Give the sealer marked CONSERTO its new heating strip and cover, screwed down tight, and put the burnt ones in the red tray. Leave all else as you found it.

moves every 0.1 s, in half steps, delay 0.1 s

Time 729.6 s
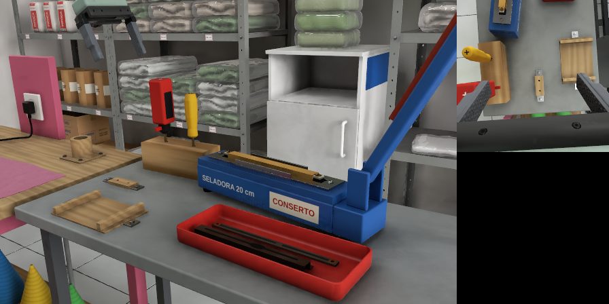C516 R441514496535591476444500417110e413433424

hold
hold
hold
hold
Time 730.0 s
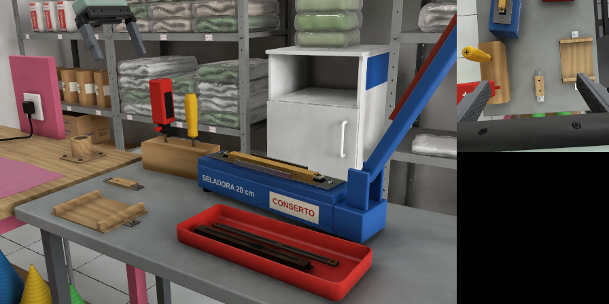C516 R441514496535591476444500417110e413433424

done
